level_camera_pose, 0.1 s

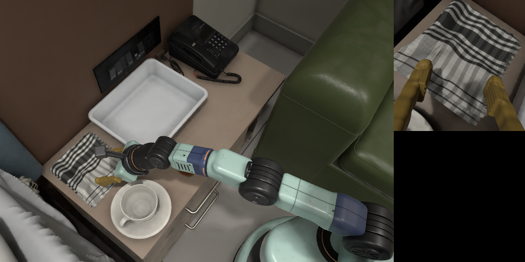R -194 758 330, -66 73 17, 25 0 97, 65. Camera 811, 3 86 50, 100 -4 0
R451690332434573517525500597065

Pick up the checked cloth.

hold
